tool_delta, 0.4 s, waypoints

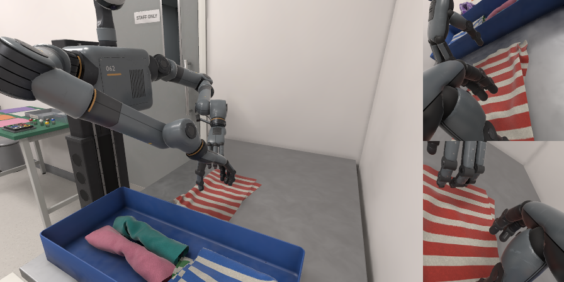R 5 371 669, 3 100 2, 85 -4 53, 71, tips 17 3 123, 28 91 125, 6 91 125, -17 91 121. L 6 376 853, 0 100 -4, 6 4 100, 71, tips 16 -3 124, 28 -90 125, 6 -91 125, -17 -91 121. Base. Camera 1260, 0 32 95, 100 0 0

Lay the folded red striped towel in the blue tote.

R497582543502502449501t500499500i500500500m500500500r500500500 L525435535499502552501t500500500i500501500m500500500r500501500 B500500500
